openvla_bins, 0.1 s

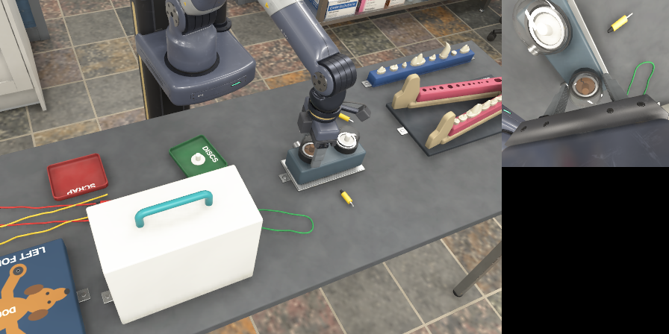R 140 -40 1088, -9 62 78, 19 78 -60, 67. Camera 1756, 8 -62 -78

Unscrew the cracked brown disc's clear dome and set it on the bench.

128 128 128 128 126 126 62
